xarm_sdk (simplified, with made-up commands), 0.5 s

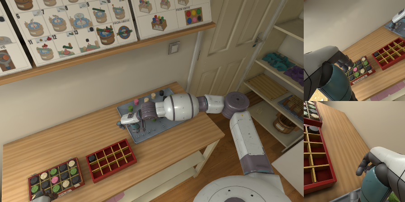R 784 57 73, 4 3 -100, 71 70 5, 28, tips 24 25 133, 25 92 135, 8 54 93. L 426 450 331, 0 -2 -100, -100 -1 0, 119, tips 21 14 152, 30 -130 154, 6 -130 154. Base. Camera 199 222 1024, 58 -32 -75, -47 -88 1
right.set_servo_cartesian([783.7, 56.8, 73.4, 177.2, 0.3, 134.8])
right.set_gripper_position(197)
right.move_thumb(24.1, 25.0, 133.4)
right.move_index(24.8, 91.9, 135.2)
right.move_middle(8.4, 54.1, 92.8)
left.set_servo_cartesian([425.5, 450.2, 331.0, -179.8, -0.9, -89.6])
left.set_gripper_position(850)
left.move_thumb(21.5, 13.7, 151.9)
left.move_index(29.9, -129.6, 153.6)
left.move_middle(5.8, -130.1, 154.5)
base.move(0.0, 0.0, 0.0)

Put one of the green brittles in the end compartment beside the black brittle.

right.set_servo_cartesian([810.3, -73.2, 73.8, 177.5, 0.2, 134.8])
right.set_gripper_position(199)
right.move_thumb(24.2, 24.6, 133.3)
right.move_index(24.8, 92.1, 134.9)
right.move_middle(8.4, 54.1, 92.9)
left.set_servo_cartesian([425.0, 450.4, 331.1, -179.9, -0.8, -89.6])
base.move(0.1, 0.1, 0.0)
